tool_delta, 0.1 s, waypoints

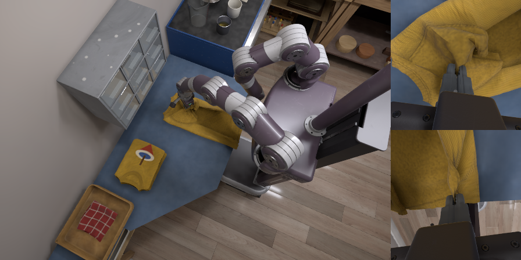R 266 1141 482, -13 99 -11, 37 15 92, 3. L -49 1132 543, 1 100 0, 53 -1 -85, 5. Base. Camera 1957, 0 94 33, 100 0 0

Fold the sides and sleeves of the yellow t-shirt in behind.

R500479507503499500502 L476506504500500516502 B500500500
